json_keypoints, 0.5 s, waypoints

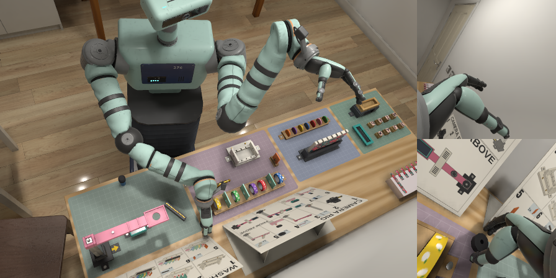R 594 111 23, 0 0 -100, 100 0 0, 51, tips 13 8 105, 18 71 106, 3 71 105. L 492 350 659, 99 -6 -13, -6 -100 -3, 81, tips 13 10 103, 18 -89 104, 3 -89 105. Base. Camera 854 -74 1172, -46 19 -87, 13 98 14
{"right": {"points": [594.6, 111.3, 142.6, 558.6, 111.3, 22.7, 629.7, 111.5, 22.4], "thumb": [13.1, 7.5, 104.8], "index": [18.2, 71.2, 105.5], "middle": [3.4, 71.3, 105.4]}, "left": {"points": [373.5, 357.0, 673.9, 489.1, 299.6, 657.2, 495.6, 399.9, 660.5], "thumb": [12.7, 10.3, 103.3], "index": [17.8, -89.0, 104.3], "middle": [3.4, -89.5, 105.3]}, "base": [0.0, 0.0, 0.000]}

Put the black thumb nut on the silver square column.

{"right": {"points": [594.0, 110.9, 136.3, 562.3, 111.0, 16.4, 625.1, 111.2, 16.3], "thumb": [13.1, 11.5, 104.8], "index": [18.2, 67.2, 105.5], "middle": [3.3, 66.3, 105.4]}, "left": {"points": [373.0, 357.1, 673.9, 488.5, 299.7, 657.2, 495.1, 400.0, 660.6]}, "base": [0.2, 0.3, 0.000]}
